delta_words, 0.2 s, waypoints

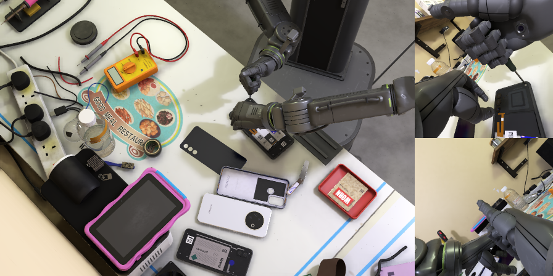R 77 1252 630, 9 -8 -99, -98 -16 -8, 0, tips 59 78 67, 19 36 49, 5 34 43, -10 33 39, -23 30 41. L 45 1342 611, -19 98 7, 92 21 -33, 6, tips 12 -26 105, 13 -52 105, 5 -37 62, -8 -34 56, -18 -33 50. Base. Camera 1380, -3 92 39, 100 3 0

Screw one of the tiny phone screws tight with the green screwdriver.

R left 11 down 2 near 1 tipnear 1 cw 12t495503500i499501498m500502501r500502500l500501499 L right 0 tipaway 0 open 1t500500499i500499500m500500501r500500501l500500500 B500500500
